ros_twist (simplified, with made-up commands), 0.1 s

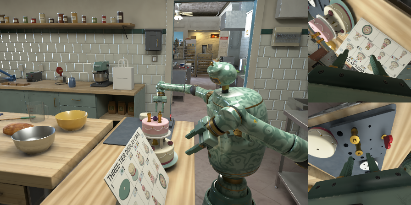R 460 -524 111, 6 38 -92, -99 16 0, 39. L 358 433 271, 59 -42 -69, 9 89 -46, 65. Base. Camera 488 1198 637, 1 -97 -26, -100 -1 1

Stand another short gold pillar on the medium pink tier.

right_twist: {linear: {x: 0.005, y: 0.000, z: -0.061}, angular: {x: 0.00, y: 0.00, z: 0.00}}
right_gripper: {position: 0.039}
left_twist: {linear: {x: 0.000, y: 0.000, z: 0.000}, angular: {x: 0.00, y: 0.00, z: 0.00}}
left_gripper: {position: 0.065}
cmd_vel: {linear: {x: 0.000, y: 0.000}, angular: {z: 0.00}}
